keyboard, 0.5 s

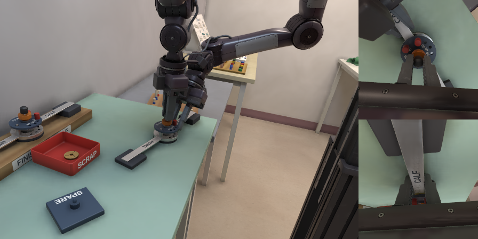R 28 363 722, -29 81 -51, 87 0 -49, 18. L 1 308 674, 0 100 -1, 40 0 -92, 15. Base. Camera 1224, 5 43 90, 99 -11 0

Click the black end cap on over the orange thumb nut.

R> a1 w1 x18 L> a1 r10 x15
